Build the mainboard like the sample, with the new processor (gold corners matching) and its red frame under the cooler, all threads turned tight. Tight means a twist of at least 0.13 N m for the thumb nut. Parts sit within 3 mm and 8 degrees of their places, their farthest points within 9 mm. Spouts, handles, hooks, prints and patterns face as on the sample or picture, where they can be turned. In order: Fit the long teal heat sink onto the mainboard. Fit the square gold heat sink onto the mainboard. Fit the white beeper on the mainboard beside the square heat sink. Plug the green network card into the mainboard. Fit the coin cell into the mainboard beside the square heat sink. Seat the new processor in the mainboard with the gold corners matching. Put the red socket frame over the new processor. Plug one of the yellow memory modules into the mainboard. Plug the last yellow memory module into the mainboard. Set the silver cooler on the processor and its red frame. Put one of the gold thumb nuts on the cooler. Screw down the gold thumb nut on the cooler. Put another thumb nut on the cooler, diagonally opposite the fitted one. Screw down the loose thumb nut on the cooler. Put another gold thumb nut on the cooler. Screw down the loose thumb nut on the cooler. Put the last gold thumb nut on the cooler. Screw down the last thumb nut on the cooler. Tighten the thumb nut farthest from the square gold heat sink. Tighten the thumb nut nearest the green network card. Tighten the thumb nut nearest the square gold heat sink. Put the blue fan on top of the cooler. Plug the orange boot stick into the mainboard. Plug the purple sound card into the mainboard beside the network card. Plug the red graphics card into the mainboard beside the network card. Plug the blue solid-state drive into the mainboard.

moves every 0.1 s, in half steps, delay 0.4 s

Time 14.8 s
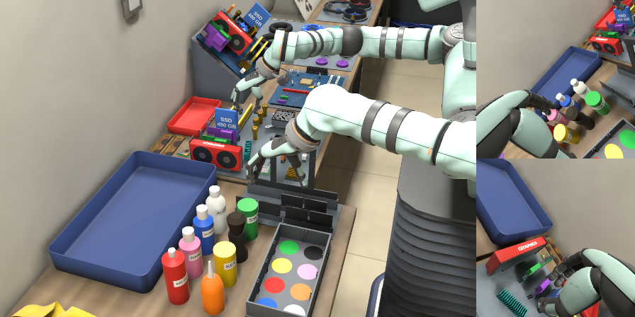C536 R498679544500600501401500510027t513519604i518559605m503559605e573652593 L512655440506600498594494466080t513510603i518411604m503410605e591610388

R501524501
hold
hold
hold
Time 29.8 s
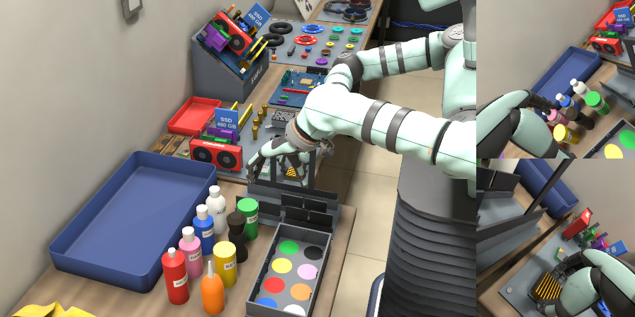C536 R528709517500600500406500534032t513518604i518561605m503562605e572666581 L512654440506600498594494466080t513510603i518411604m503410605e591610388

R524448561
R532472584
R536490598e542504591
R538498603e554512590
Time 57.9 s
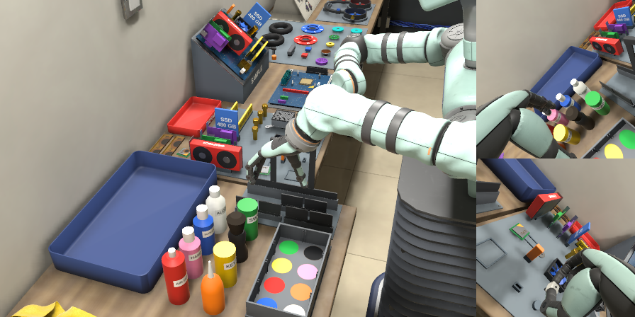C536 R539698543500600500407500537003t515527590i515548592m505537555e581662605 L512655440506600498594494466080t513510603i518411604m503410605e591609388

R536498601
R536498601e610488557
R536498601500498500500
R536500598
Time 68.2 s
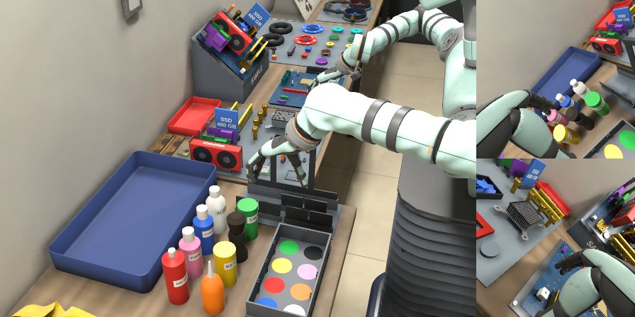C536 R559701602499600500405499532074t513497605i518584605m503583605e641653639 L512654440506600498594494466080t513510603i518411604m503410605e590610388

R437480450504464511500t500510500i500488500m500488500
R439480451505464512500t500509500i500488500m500489500
R439480451505464512500t501506498i500496499m500498499
R437480450505464512500t500500499i500498500m500499500
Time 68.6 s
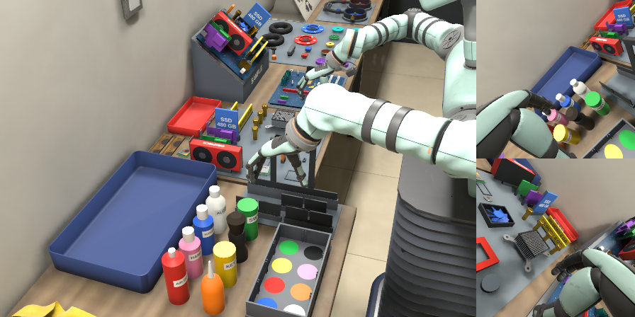C536 R547695593494600501401494510045t513512605i518569605m503568605e631658638 L512654440506600498594494466080t513510603i518411604m503410605e590610388

R437480450506466511500t500500499i500498500m500499500
R439480451506466511500t501509498i500491498m500495499
R438480453508464512500t500499501i500498500m500498500
R438480453509464511500t500500501i500498500m500499500
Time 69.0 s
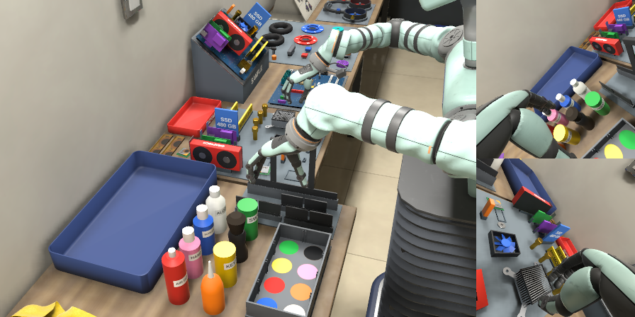C536 R533691582485599502403486482021t513523605i518556605m503556605e618663633 L512654440506600498594494466080t513510603i518411604m503410605e591610388

R440480453509466511500t500508498i500494498m500496499
R439480451509466511500t500502500i500499500m500499500
R439480451512466511500t500499501i500503501m500500501
R439480454512466511500m500502501
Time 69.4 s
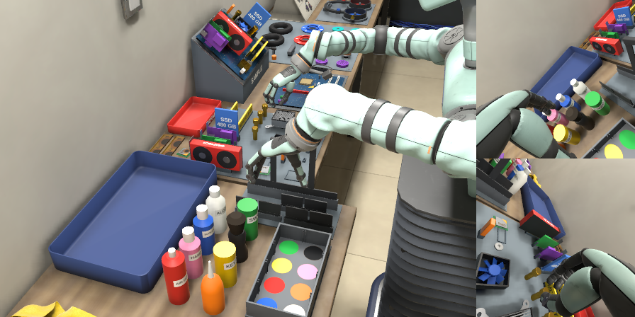C536 R518687571477597502412480456013t513527603i518551604m503554604e604665626 L512654440506600498594494466080t513510603i518411604m503410605e591610388

R439480454512466511500
R439480454512466511500
R439480454513468512500
R445486457513470512500
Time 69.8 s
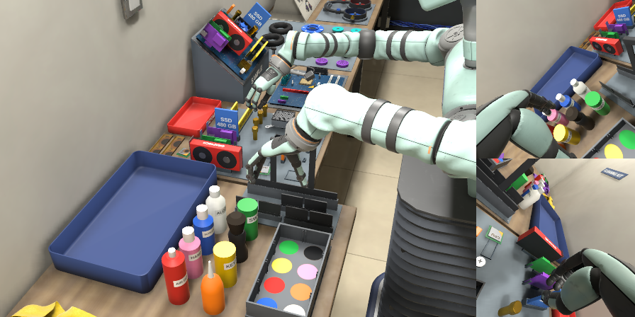C536 R504683560470595503428480433011t513528604i518551605m503553605e591663616 L512654440506600498594494466080t513510603i518411604m503410605e591609388

R451494462513472509500
R461514471510480506500
R475532480506486505500
R490534491
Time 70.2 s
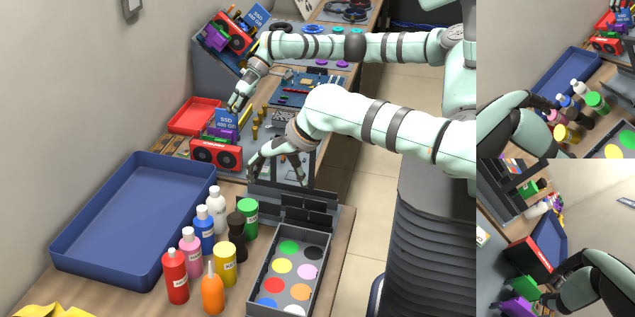C536 R489679549462593503450482415016t513525605i518554606m503554605e578659601 L512655440506600498594494466080t513510603i518411604m503410605e591609388

R500526500501498501500
R503514503
hold
hold
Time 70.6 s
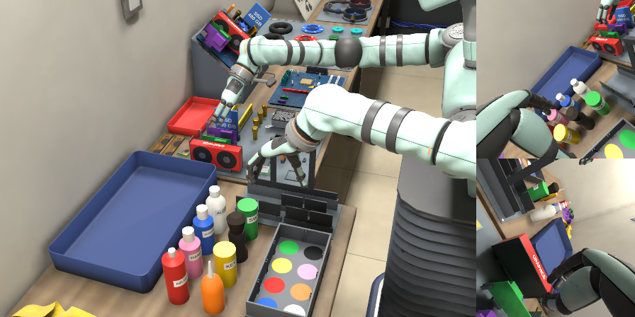C536 R480683542457590503466487407016t513525605i518554606m503554605e572658588 L512655440506600498594494466080t513510603i518411604m503410605e591609388

R504496501
R504498501t500498500i500502500m500501500
R504508504m500502500
R506516505500502500500
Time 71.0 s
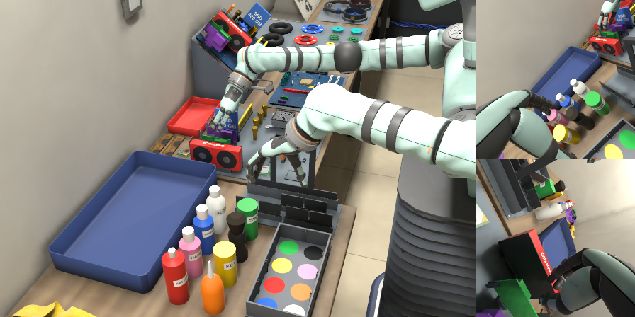C536 R479687542457590504467488406016t513525605i518554606m503554605e572660586 L512654440506600498594494466080t513510603i518411604m503410605e591609388

R506522502m500501500
R504526501
R504528501
R504526501
R504522501
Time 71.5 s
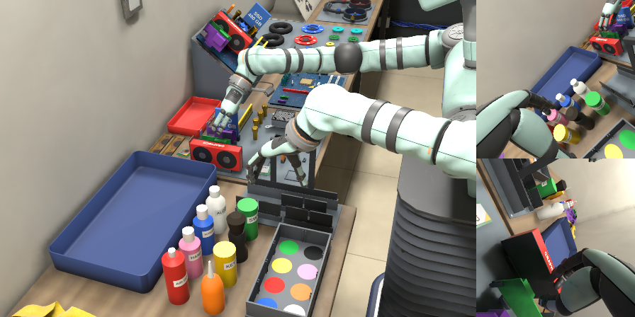C536 R479689542457590504466488407020t513524605i518555606m503556605e572661587 L512655440506600498594494466080t513510603i518411604m503410605e591609388

R503516503t500504500i500496500m500497500
R503508503t500506500i500494500m500495500
Rt500506500i500494500m500495500
R503498500t500506500i500493500m500495500
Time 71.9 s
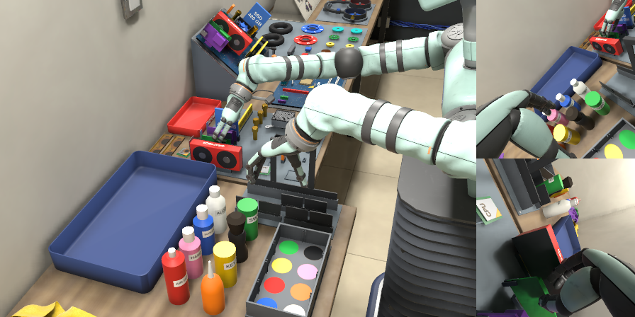C536 R480696542457590504466488407020t513523605i518556606m503556605e573665586 L512655440506600498594494466080t513510603i518411604m503410605e591609388

R503498500i500493500m500495500
R504498501t500504499i500497499m500499500
R504500501t501510496i499494497m500498498
Rt502516494i499491496m500497498
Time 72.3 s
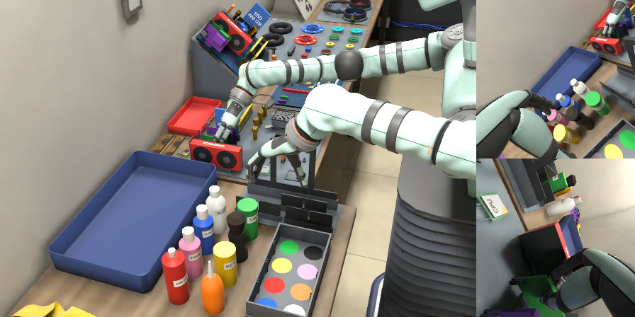C536 R479699543457590504466488407011t513528605i518551606m503552605e573666586 L512655440506600498594494466080t513510603i518411604m503410605e591609388

R503494500t502516494i499490496m500495498
R504478501i499489496
R504456501m501495498
R504432501
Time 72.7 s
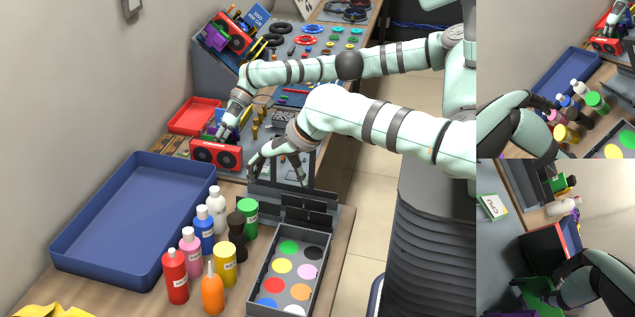C536 R480699542457590504466488407008t513529605i518549606m503550606e573666586 L512654440506600498594494466080t513510603i518411604m503410605e591609388

R504414501
R506406505
R512406513
R526422534
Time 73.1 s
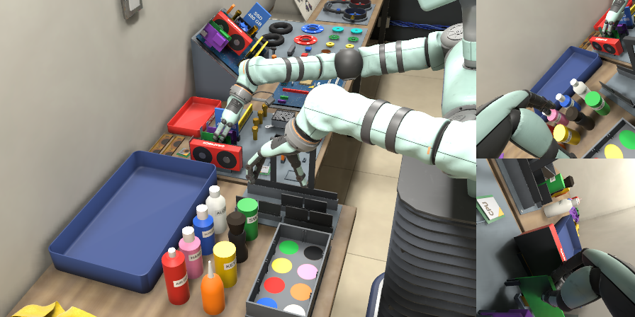C536 R480695542457590504466488407007t513530604i517549606m503550605e573664587 L512655440506600498594494466080t513510603i518411604m503410605e591609388

R542444556499500499500
R554474577498500496500e534498573
R562496587
R565508589501500496500
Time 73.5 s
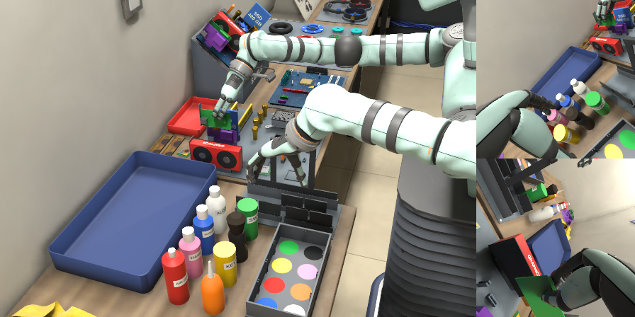C536 R480676544457590504466488407007t513530604i517549606m504550605e572655589 L512655440506600498594494466080t513510603i518411604m503410605e591609388

R565510589500500494500
R565512590500498494500
R564512591
R564510591501500496500
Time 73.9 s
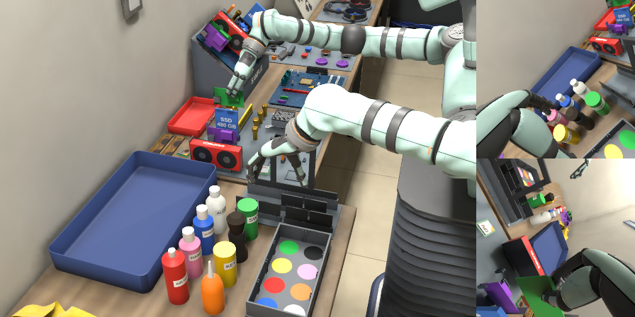C536 R491669559458591504466488407007t513530604i517549606m504550605e579654605 L512655440506600498594494466080t513510603i518411604m503410605e591610388

R565512590500500494500
R565512590500500494500
R564512591501500496500
R562512590501500496500
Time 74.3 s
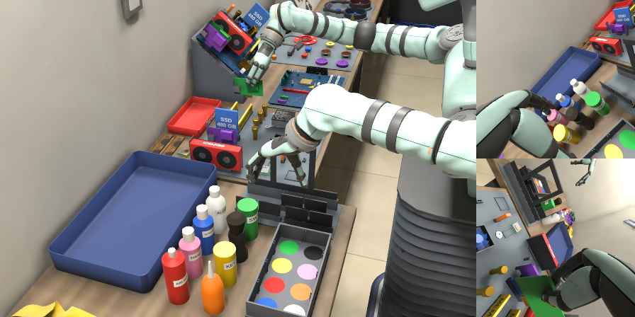C536 R505671578460592504466489407007t513530604i517549606m504550605e593658620 L512655440506600498594494466080t513510603i518411604m503410605e591610388

R564514588500500494500
R559528581
R548544569501500496500
R533558545
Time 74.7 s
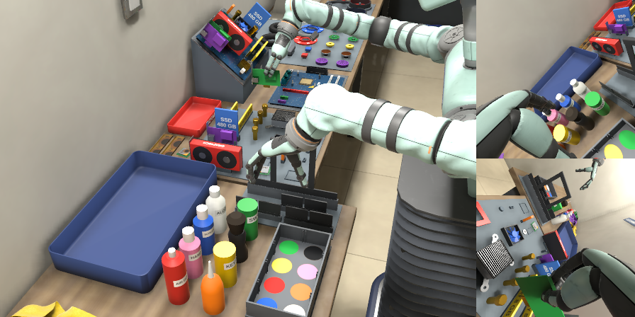C536 R518674597463593504465491407007t513530604i517549606m504550605e608658630 L512654440506600498594494466080t513510603i518411604m503410605e591610388

R517560520
R507548507
R504530501
R503512500
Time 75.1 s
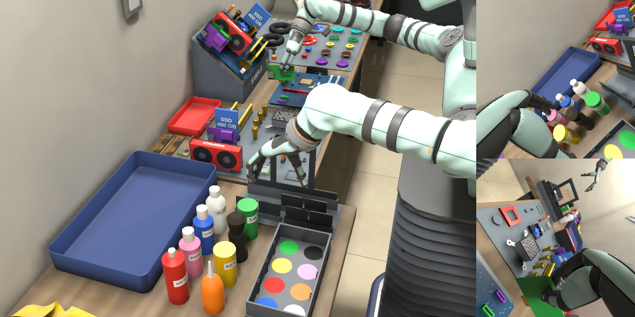C536 R530681615466594504465491407007t513530604i517549606m504550605e621660635 L512654440506600498594494466080t513510603i518411604m503410605e591610388

hold
hold
R501498499497498503500
R500500500495496503500
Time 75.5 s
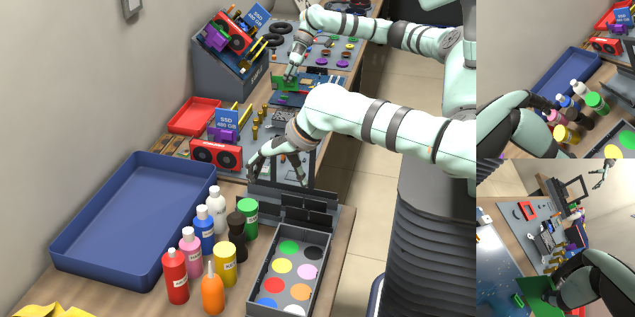C536 R532692618466594505465492407007t513530604i517549606m504550605e624665635 L512654440506600498594494466080t513510603i518411604m503410605e591610388

R500502500496496502500
hold
hold
hold
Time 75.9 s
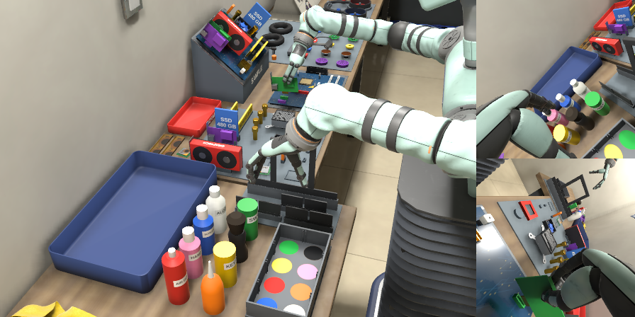C536 R532692618465594504466491407007t513530604i517549606m504550605e624666635 L512654440506600498594494466080t513510603i518411604m503410605e591610388

hold
R503500500
R503502500
R501502499
R501502499
hold
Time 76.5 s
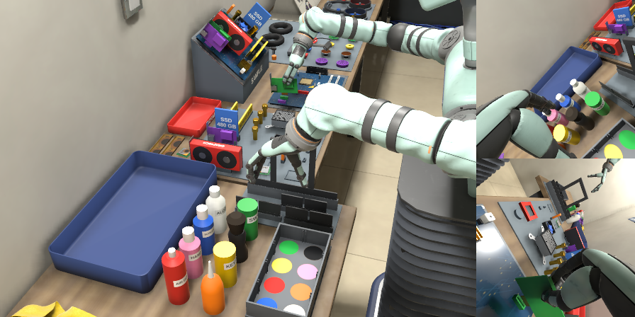C536 R532693618465594501467489406007t513530604i517549606m504550605e624666634 L512654440506600498594494466080t513510603i518411604m503410605e591610388

R500498500
R499498501501500501500
R499498501502500504500
R501498499502500504500
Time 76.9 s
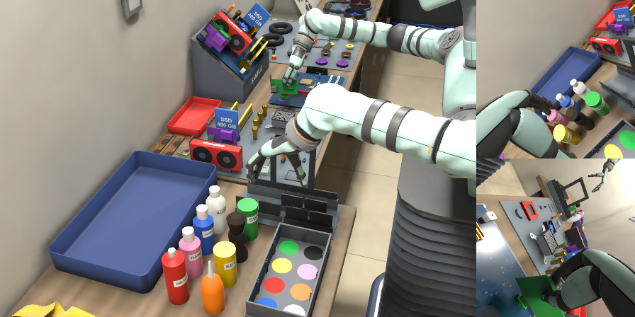C536 R532694618465594501467489406007t513530604i517549606m504550605e624667634 L512654440506600498594494466080t513510603i518411604m503410605e591610388

R504500498503500505500
R506502500503500508500
R504502498502500507500
hold
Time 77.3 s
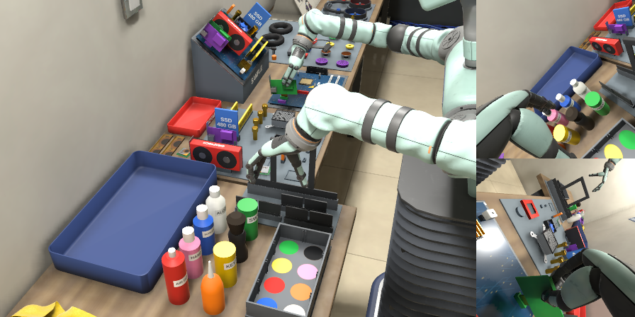C536 R532694618464593502467489406007t513530604i517549606m504550605e624668634 L512654440506600498594494466080t513510603i518411604m503410605e591610388

hold
R501504501t502518493i500487494m500494497
R503508503t504529485i499479489m500490494
R503510503t505536478i498474485m500487493
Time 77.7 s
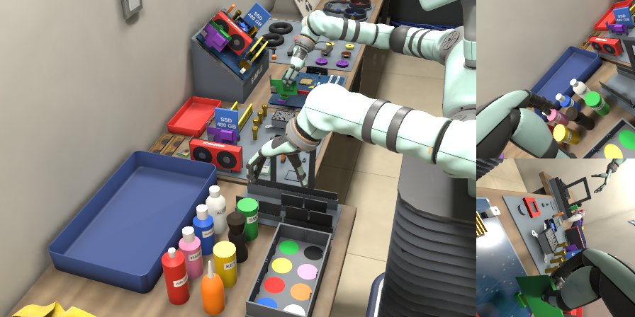C536 R532695618459591504468489406007t513530604i517549606m504550605e626669634 L512654440506600498594494466080t513510603i518411604m503410605e591610388

R503512503i498475486
R502514504t506536478
R499516504
R498516506t506535479i498474486
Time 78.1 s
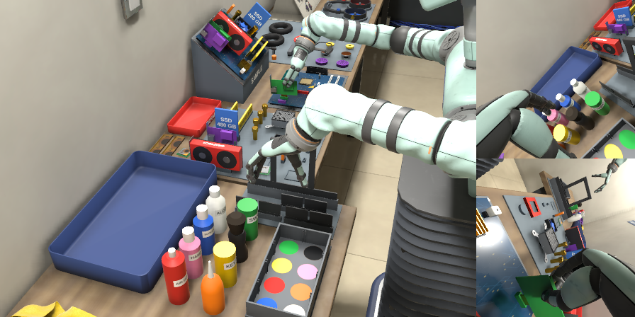C536 R532695618459591504468489406006t513530604i518548605m504550605e626669634 L512654440506600498594494466080t513510603i518411604m503410605e590610388

hold
Rt506535478
hold
Rt507537476i498472485m502486494
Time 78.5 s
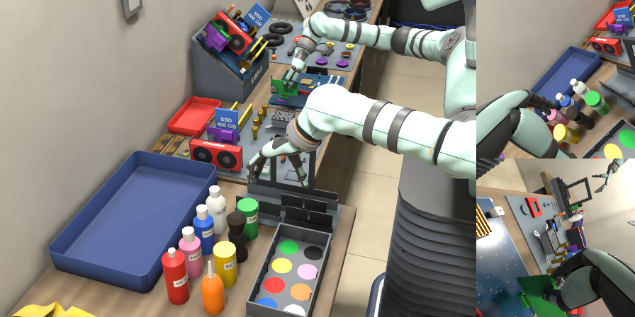C536 R533696618459591504468489406005t512532604i518549605m502550604e627670634 L513654440505600498594494466080t513510603i518411604m503410605e590610388

R498518506t507538474i498471483m502485493
R498522509
R496524510t507538474
R498526511
R498530511
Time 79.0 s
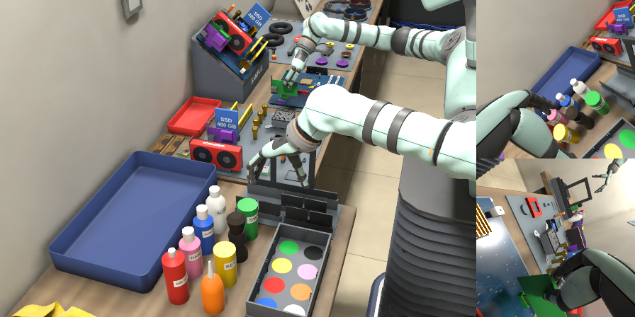C536 R533696618458591503468489406005t512532604i518549606m503550605e626670634 L513655440506600498594494466080t513510603i518411604m503410605e590610388

R495532512
hold
R495524512
hold
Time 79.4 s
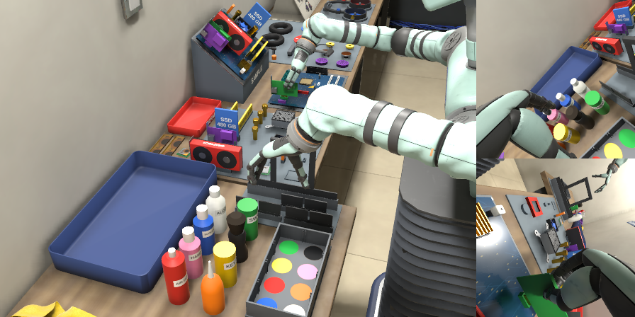C536 R533696618458591503468489406005t513533603i518550606m505551605e626671634 L513654439505600498594494466080t513510603i518411604m503410605e590610388

hold
R499510504
R504498498t504530483i498476489m499488495
R503496497t501511495i499492497m499496498
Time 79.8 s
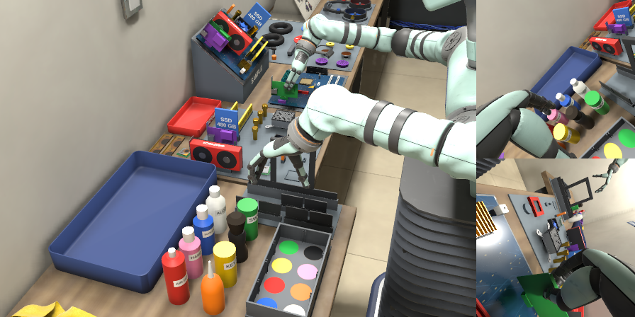C536 R533697618458591503468489406005t513533603i518550606m505551605e626671633 L513654440505600498594494466080t513510603i518411604m503410605e590610388

R503494500t500500499i500501500m500501500
Rt500499500i500501500m501501500
R503492500t500499500i500502500m501502500
R501482499t500499500i500502500m501502500
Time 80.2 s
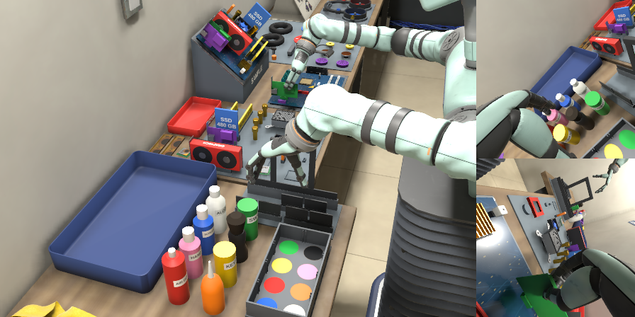C536 R533697618459591503468489406006t513533603i518550606m505551605e627670634 L512655440506600498594494466080t513510603i518411604m503410605e590610388

R501472499t500495500i500504500m500505500
R503466500t500493500i500503499m499504500
R503462500t500495501m498501500
R503468500m498498500
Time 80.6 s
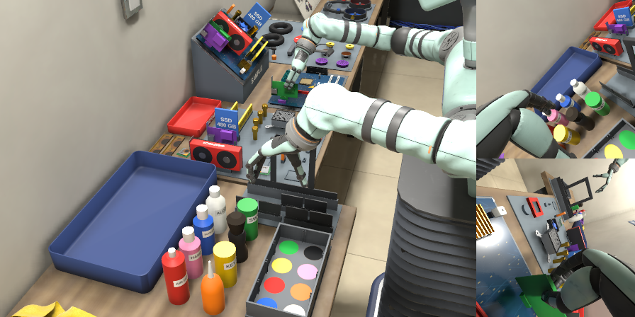C536 R533696618459591504468489406011t513530604i518553606m505553605e627670634 L512654440505600498594494466080t513510603i518411604m503410605e591610388

R501478499m499498500
hold
R503496500
R503498500i500499500
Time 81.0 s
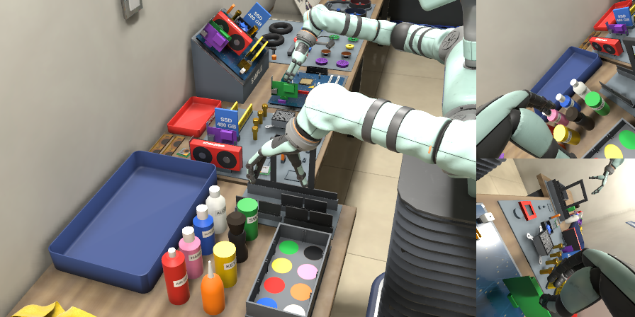C536 R533689618459591504468489406020t513524604i518556605m504557605e627666635 L512654440506600498594494466080t513510603i518411604m503410605e591610388

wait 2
Rt500496501i499505502m500497498
Rt500486502i498516503m500487488
Rt500475500i496527500m501481472
Rt500471498i496527497m502485463
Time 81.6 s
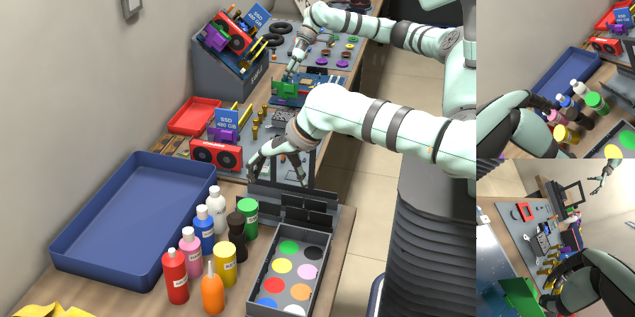C536 R533687618459591504468489406019t513524605i518555605m504555605e626665635 L512654440506600498594494466080t513510603i518411604m503410605e591610388

Rt500478497i496519496m501493473
Ri498509497m500500485
Rm500501494
hold
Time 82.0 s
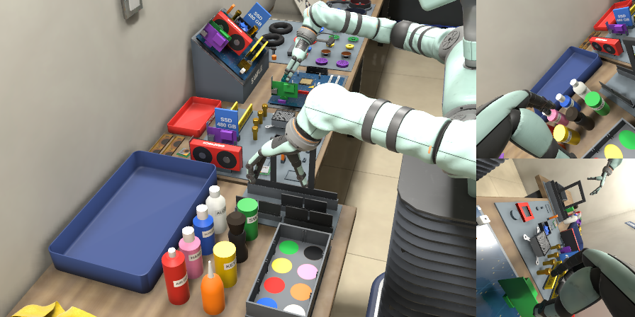C536 R533687618459591504468489406037t513507606i515575607m504539586e626665635 L512654440506600498594494466080t513510603i518411604m503410605e591610388

Ri500501500
Rt500503501i500497501
R501486496500502500500t500509500i500489498
R499470492499504499500t500513495i500484491
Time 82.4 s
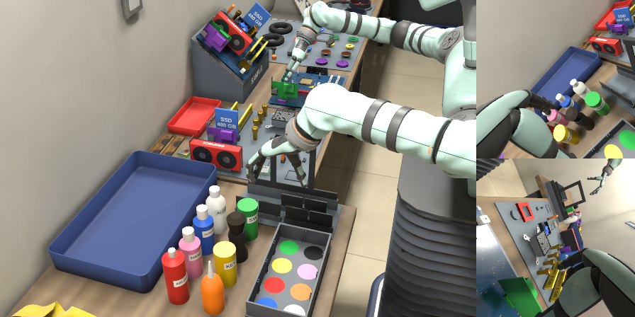C536 R533687618459591504468489406060t512490603i513588604m505537563e626665635 L512654440506600498594494466080t513510603i518411604m503410605e591610388

R496468475494510498500t500513490i500485487
R490480451491520495500t500511487i500490489
R485496436488528492500t501509490i501490495
R484504427487532491500t501511495i501490499
R483510423485532490500t501510498i501495500
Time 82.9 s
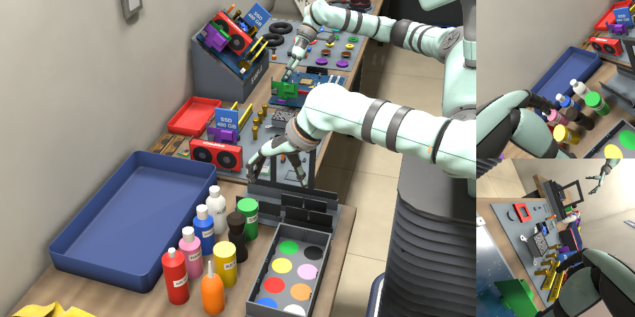C536 R533685617460591504466489406046t512499604i513577602m505537563e626664636 L512654440506600498594494466080t513510603i518411604m503410605e591610388

R483512423487532488500t500505499i500496500
R483510423488534489500i500498500
R482510423490534491500
R482510423490534491500t500501500
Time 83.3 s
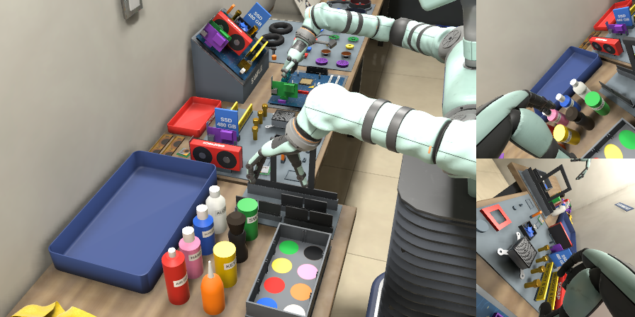C536 R530683604466594504448485416026t513512591i513563592m505537563e624663635 L512654440506600498594494466080t513510603i518411604m503410605e591610388

R482510423489536488500t500499500i500499499
R482512423489536488500t501503499i501496498m500500498
R482512423492536488500t501502500i500501500m500500499
R484510422494536489500i500501500
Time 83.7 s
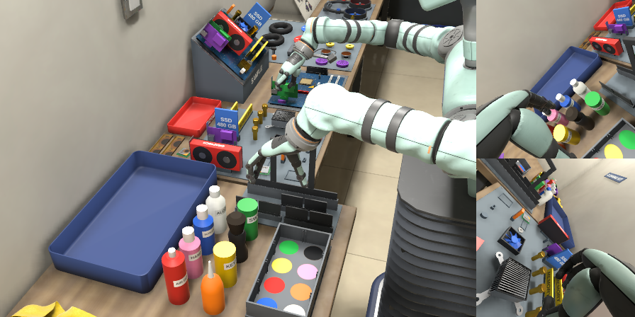C536 R525687587475597503427483433018t513517590i514559592m505537563e617663633 L512654440506600498594494466080t513510603i518411604m503410605e591610388

R484510422494536489500m500500501
R481512422494536489500i500501500
R482512423496534489500
R483520429496532489500
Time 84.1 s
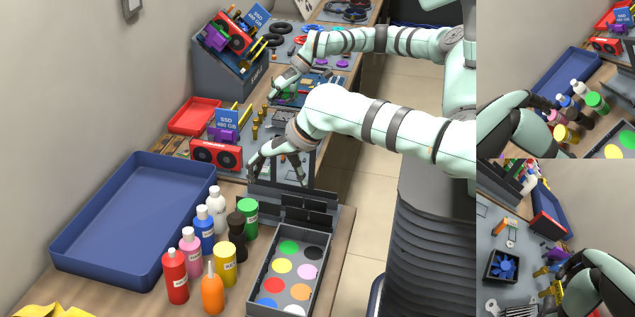C536 R521690570485599502411487456015t514519590i514557591m505537562e604664626 L512654440506600498594494466080t513510603i518411604m503410605e591610388

R486534437497530492500
R492548455497522495500
R496554475498512496500
R499548489499506499500
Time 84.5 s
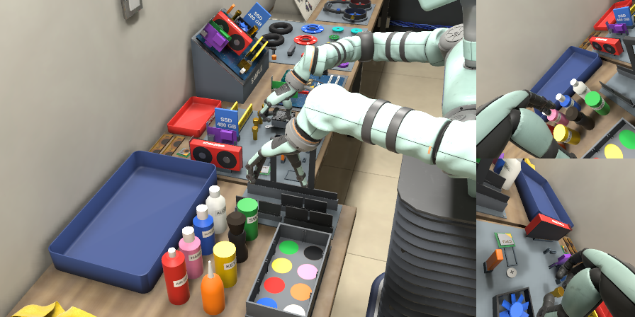C536 R517693553494600502402494482016t514520590i514559591m505537562e589664614 L512654440506600498594494466080t513510603i518411604m503410605e591610388

R503536497
R503518500
R503504500500500500500
hold
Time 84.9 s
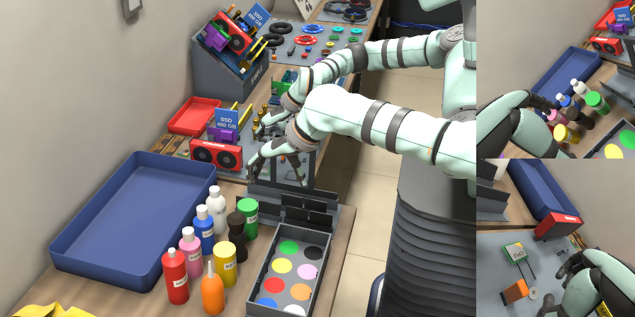C536 R514704542500600501400500499016t514520590i514559591m505537563e582669603 L512655440506600498594494466080t513510603i518411604m503410605e591610388

hold
hold
hold
hold
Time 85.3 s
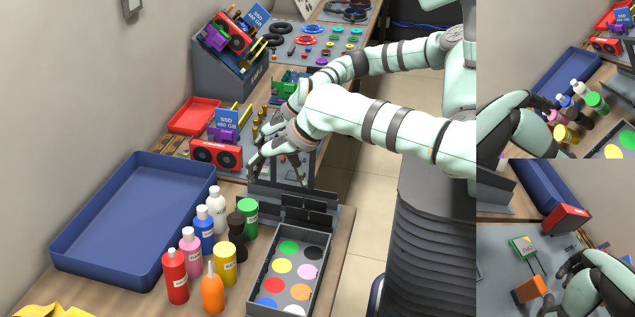C536 R514709541500600500400500500016t514520590i514559591m505537563e583672602 L512654440506600498594494466080t513510603i518411604m503410605e591610388

R503496503
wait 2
R504500501497500503500
R504504501493500507500
R504508501492500512500
